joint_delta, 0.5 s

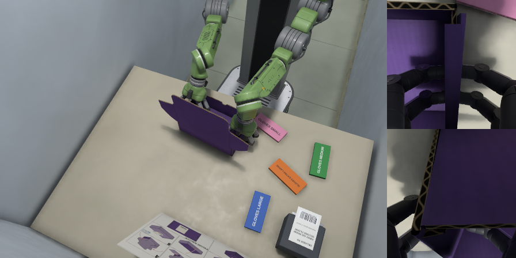R joints -20 -13 52 67 18 -92 -44, 581 -54 27, 50 1 -87, -3 100 0, 40, tips 18 -22 131, 18 34 132, -18 25 131, -18 -17 130. L joints -3 0 63 37 41 -120 -45, 564 175 18, 4 0 -100, -2 100 0, 5, tips 20 10 129, 18 -10 130, -18 -10 130, -18 10 130. Torso joints 683. Base. Camera 1049 354 1080, -35 -30 -88, -54 84 -7

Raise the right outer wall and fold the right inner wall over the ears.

R505499499501501503494496t500503500i500499500m500499500r500497500 L500501500499501499501495t498486490i501521487m501521486r501477483 B500500500
